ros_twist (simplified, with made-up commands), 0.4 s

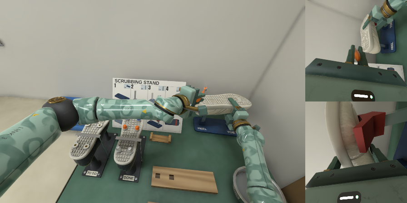R 705 -317 974, 99 11 0, 0 -1 -100, 79. L 575 -126 1113, 70 -68 -23, -22 10 -97, 10. Base. Head 8 39. Camera 137 12 1428, 77 11 -63, 14 -99 0

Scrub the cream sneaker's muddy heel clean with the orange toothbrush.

right_twist: {linear: {x: -0.010, y: -0.032, z: 0.002}, angular: {x: -0.01, y: 0.01, z: -0.31}}
right_gripper: {position: 0.069}
left_twist: {linear: {x: 0.000, y: 0.000, z: 0.000}, angular: {x: 0.00, y: 0.00, z: 0.00}}
left_gripper: {position: 0.000}
cmd_vel: {linear: {x: 0.000, y: 0.000}, angular: {z: 0.000}}
head: {pan: 0.00, tilt: 0.00}
